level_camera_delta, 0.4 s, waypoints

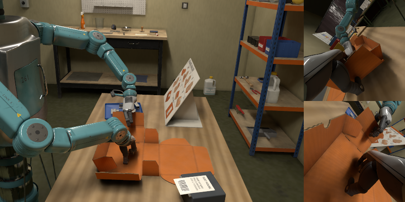R -65 658 969, 18 98 -1, 27 -4 96, 26, tips 16 18 106, 16 75 107, 6 43 74. L -81 588 1124, 13 96 -25, -4 25 97, 27, tips 17 -18 106, 16 -76 108, 6 -43 74. Base. Camera 657, 1 38 93, 100 -4 0

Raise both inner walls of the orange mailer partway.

R499513499501500500501t500499501i500500501m500501500 L501496503510499501498t500498499i500500500m500500500 B500500500
